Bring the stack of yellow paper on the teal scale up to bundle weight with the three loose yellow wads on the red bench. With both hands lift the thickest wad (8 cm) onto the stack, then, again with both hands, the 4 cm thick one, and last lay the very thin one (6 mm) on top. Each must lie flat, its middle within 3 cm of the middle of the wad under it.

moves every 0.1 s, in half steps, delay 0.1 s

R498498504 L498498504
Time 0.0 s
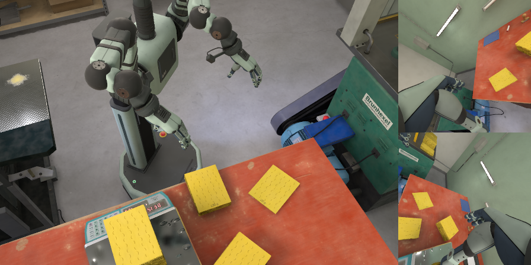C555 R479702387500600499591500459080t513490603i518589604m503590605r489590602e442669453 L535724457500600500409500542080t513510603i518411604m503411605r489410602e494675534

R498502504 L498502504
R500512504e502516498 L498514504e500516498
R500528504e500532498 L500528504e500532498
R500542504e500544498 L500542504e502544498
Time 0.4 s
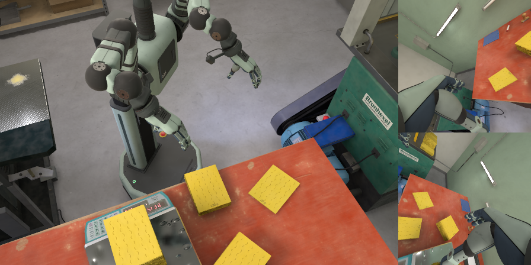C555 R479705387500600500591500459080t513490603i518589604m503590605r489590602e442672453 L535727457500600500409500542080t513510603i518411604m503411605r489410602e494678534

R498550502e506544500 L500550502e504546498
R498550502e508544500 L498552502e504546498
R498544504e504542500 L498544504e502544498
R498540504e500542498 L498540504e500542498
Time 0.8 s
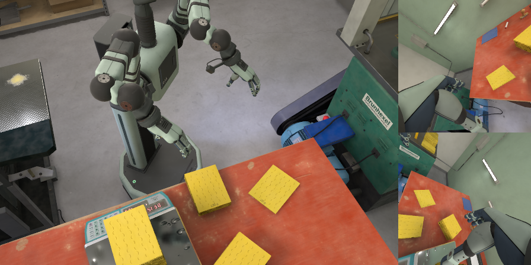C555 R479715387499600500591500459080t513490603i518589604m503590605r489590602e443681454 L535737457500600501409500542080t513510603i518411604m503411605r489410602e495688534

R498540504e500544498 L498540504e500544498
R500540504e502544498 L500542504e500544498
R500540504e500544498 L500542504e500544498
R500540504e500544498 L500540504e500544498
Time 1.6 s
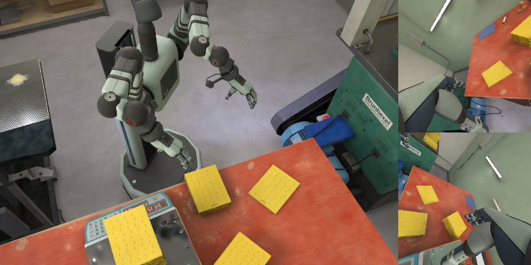C555 R479733387500600499591500459080t513490603i518589604m503590605r489590602e443699453 L535755457500600500409500542080t513510603i518411604m503411605r489410602e495706534

L498510504
R498500504
hold
hold
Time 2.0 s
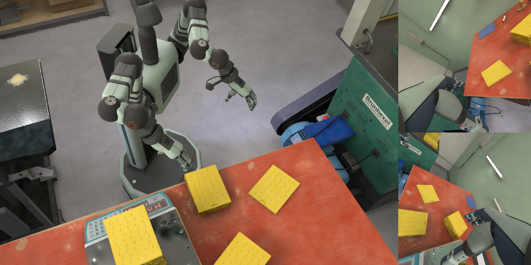C555 R479734387500600500591500459080t513490603i518589604m503590605r489590602e442701453 L535756457500600500409500542080t513510603i518411604m503411605r489410602e494708534

hold
R508510502 L500500502
R520524503500502500500e517502513
R536544504500506500500e537504522
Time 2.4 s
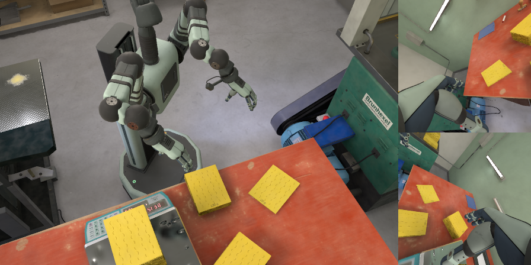C555 R481737387500600500591500459080t513490603i518589604m503590605r489590602e444701454 L535756457500600501409500542080t513510603i518411604m503411605r489410602e494708533

R550560503500508500500
R562572501498508500500
R568582502498510500500
R570584502500510500500
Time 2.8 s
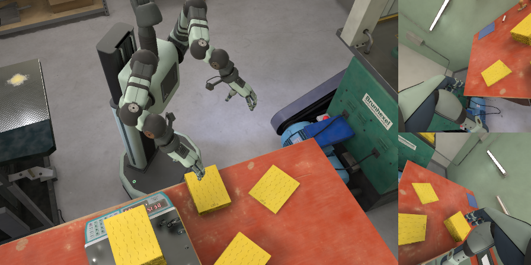C555 R493751387499600500588500453080t513490603i518589604m503590605r489590602e457704458 L535756457500600501409500542080t513510603i518411604m503411605r489410602e494708533

R570584502500510500500
R568584502500510498500
R570584502498510498500
R570584502498510500500
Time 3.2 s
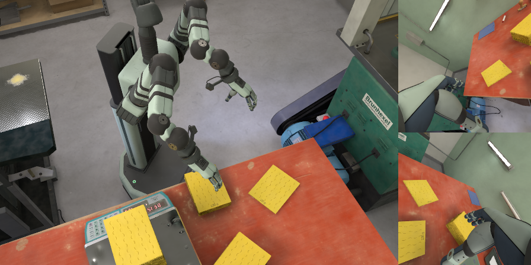C555 R508770386500600500585500447080t513490603i518589604m503590605r489590602e471711460 L535756457500600501409500542080t513510603i518411604m503411605r489410602e494708533

R570584502500510500500
R570584502500510500500
R570584500500510500500e539534488
R570584500498510500500e523524479
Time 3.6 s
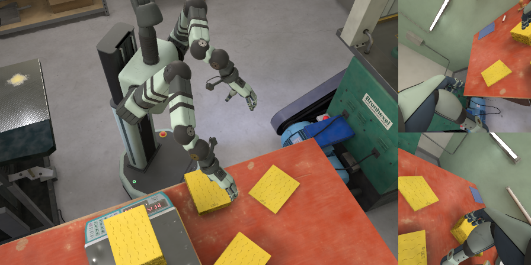C555 R523788386499600500581501441080t513490603i518589604m503590605r489590602e481719458 L535756457500600500409500542080t513510603i518411604m503411605r489410602e494708533

R570584502498510498500e516520471
R570584502498510498500e526532469
R570584502500510500500
R570584500500510500500
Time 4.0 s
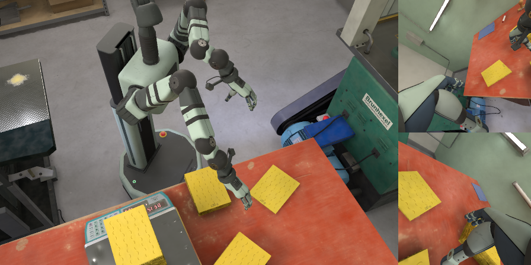C555 R538806386499600500576501435080t513490603i518589604m503590605r489590602e486726453 L535756457500600500409500542080t513510603i518411604m503411605r489410602e494708533

R570582500498510498500
R566578502498508498500
R556566501498508500500
R540550500500506500500
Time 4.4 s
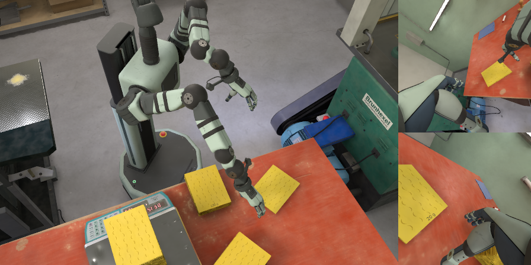C555 R552823386499600500572501431080t513490603i518589604m503590605r489590602e495739449 L535756457500600500409500542080t513510603i518411604m503411605r489410602e494708533

R526532501500504500500
R510514503
hold
R500498502498500498500
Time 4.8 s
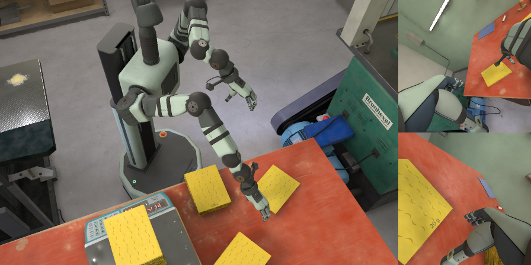C555 R556827386499600501571501429080t513490603i518589604m503590605r489590602e496743447 L535756457500600500409500542080t513510603i518411604m503411605r489410602e494708534

R500498502
hold
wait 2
R496496504
R496494504
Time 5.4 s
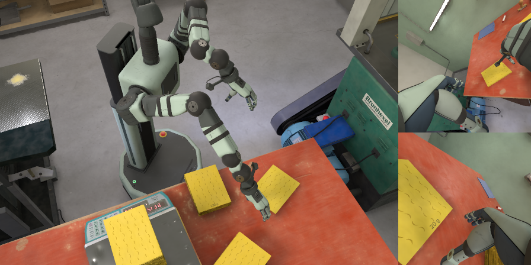C555 R556827386500600500571500429080t513490603i518589604m503590605r489590602e496743448 L535756457500600500409500542080t513510603i518411604m503411605r489410602e494708533

hold
hold
hold
R500506504 L502502508498498504500
R502514506 L505506514495494510500
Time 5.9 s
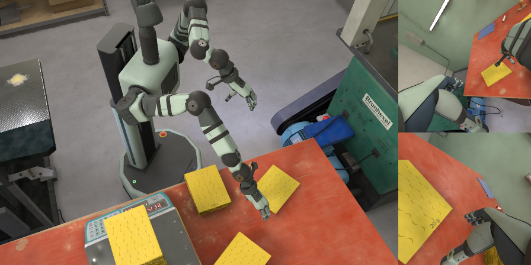C555 R556827386500600500571500429080t513490603i518589604m503590605r489590602e497743448 L535756457500600500409500542080t513510603i518411604m503411605r489410602e494708534

R504524508 L511514523493490516500
R507530510 L516518529491486522500
R511530517 L518524533489482527500
R517524521500498500500 L520526537488480531500
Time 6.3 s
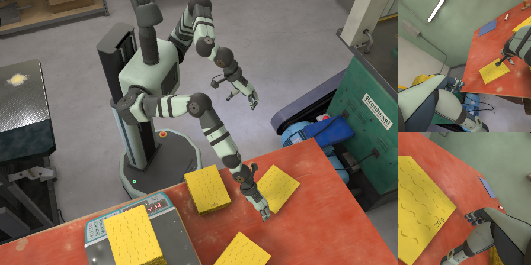C555 R557833387500600500571500429080t513490603i518589604m503590605r489590602e498747448 L537759461488599495407490534080t513510603i518411604m503411605r489410602e503709539

R529512528500494500500 L520526539488480531500
R536504536500490500500 L520526539486480531500
R544500542500486500500 L520528539486480533500
R550500545500482500500 L520528537488480533500
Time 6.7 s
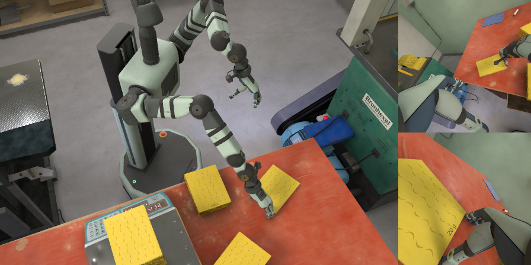C555 R563835393500600500574500433080t513490603i518589604m503590605r489590602e500750450 L541765468467593482407471522080t513510603i518411604m503411605r489410602e515712549

R554500545500480500500 L520528535488480531500
R552500547500478500500 L518530533488480531500
R547500551500478500500 L514532529486480531500
R547500553500478500500 L513534525486480531500
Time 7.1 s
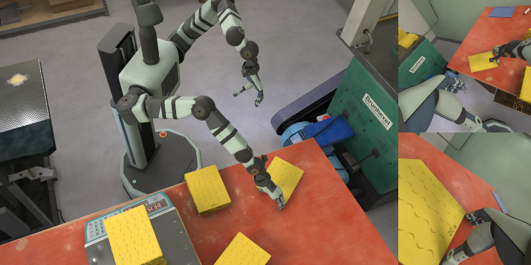C555 R574835402500600500583500444080t513490603i518589604m503590605r489590602e501754451 L545771474450581469414451513080t513510603i518411604m503411605r489410602e525719559

R545500555500478500500 L509534517488482531500
R543500554500478500500 L507538512488480531500
R541500554500478500500m501499501 L506540508488480531500
R539500556502478500500 L504540508486480531500
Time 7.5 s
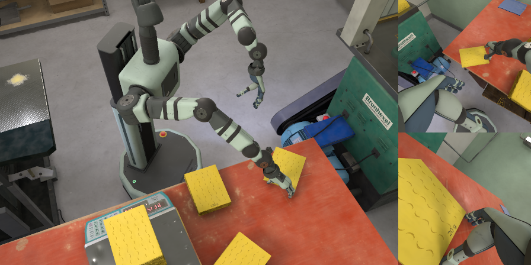C555 R584835414500600499591500458080t513490603i518589604m503590605r489590602e503759451 L547778477439564454426433506080t513510603i518411604m503411605r489410602e534729567

R533498554502480500500 L504538508486480531500
R525498547500482500500m501498500 L504538508486480531500
R516490533500486500500 L504540508488480531500
R507478512500490500500 L504538508488480531500
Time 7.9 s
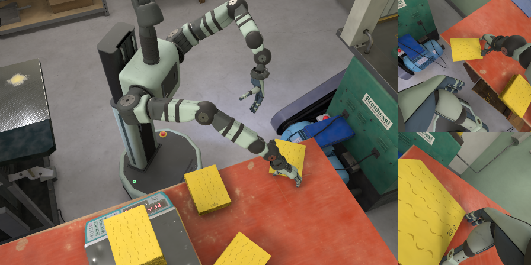C555 R591835424500600500596500471080t513490603i518589604m504589606r489590602e503763452 L548786478434544439442418504080t513510603i518411604m503411605r489410602e540740574

R500464492m500501500 L502536508488482529500
R495460482 L502530506489484525500
R493466484 L500522504491488520500
R493476488 L500514502495492512500
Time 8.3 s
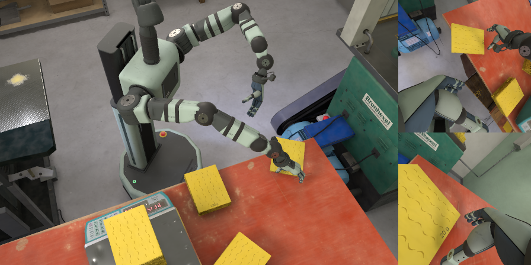C555 R592828423500600500597500474080t513490603i518589604m504589606r489590602e502760449 L549792479435525428460409505080t513510603i518411604m503411605r489410602e543750580

R492486492 L498508502498496506500
hold
hold
R496498502
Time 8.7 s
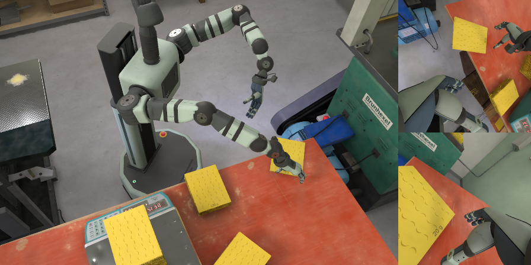C555 R592826421500600500597500474080t513490603i518589604m504589606r489590602e502759449 L550794480436521426463407505080t513510603i518411604m503411605r489410602e543752581

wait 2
L496498498
R494500500 L494498498
Le504510494
hold
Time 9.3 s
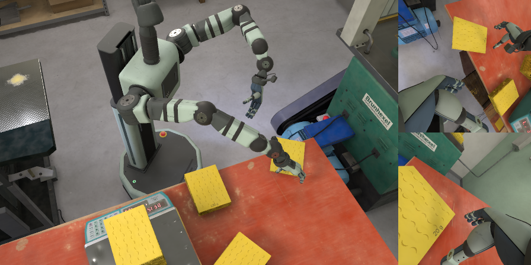C555 R592826421500600500597500474080t513490603i518589604m504589606r489590602e502759449 L549793479436521426463407505080t513510603i518411604m503411605r489410602e543752581

R496498500
hold
Rt518511500i501506497m499512497r499506498
Rt522521500
Rt519533500m500509498
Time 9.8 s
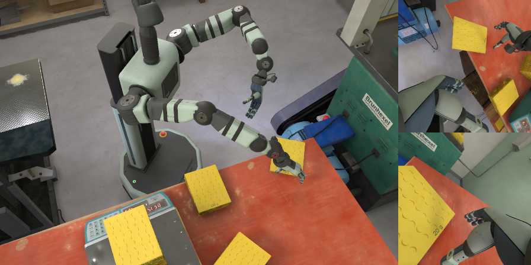C555 R592826421500600500597500474080t522495604i518591604m503596604r489593601e502759449 L549794479436521426463407505080t513510603i518411604m503411605r489410602e543753581

Rt511539494
Rt505542486
Rt500541478
Rt495534473
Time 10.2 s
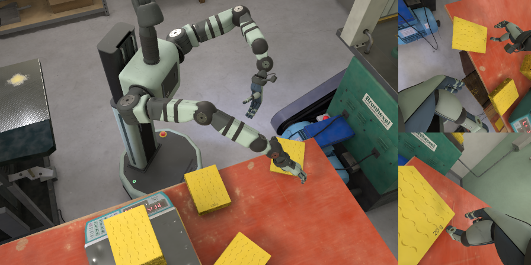C555 R592826421500600500597500474042t538541597i518592603m504601603r489596600e502759449 L549794479436521426463407505080t513510603i518411604m503411605r489410602e543753581

Rt495522479
Rt497511487
Rt501504494
Rt504502496
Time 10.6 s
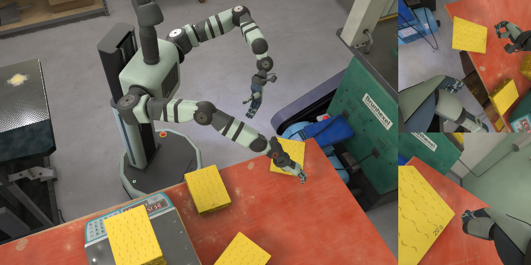C555 R592826421500600500597500474015t533569573i518592603m504601603r489596600e502759449 L549794479436521426463407505080t513510603i518411604m503411605r489410602e543753581

Rt505502497
Rt505502496
R492494496502500500500t504502496
R487488485506504498500t504502495 L498500500500498502500
